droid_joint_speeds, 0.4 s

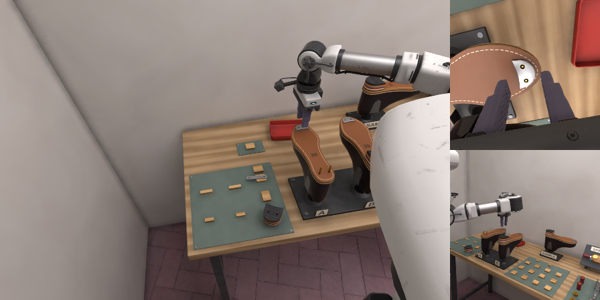R joints 32 100 -91 98 -80 88 -36, 741 156 210, 0 0 -100, 98 20 0, 36. Torso joints 678. Base. Camera 27 314 814, 69 11 -72, 7 -99 -9

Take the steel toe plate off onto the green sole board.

[-0.01, -0.06, -0.08, 0.01, -0.07, -0.07, 0.02, 0.67, 0.000, 0.000, 0.000, 0.000]
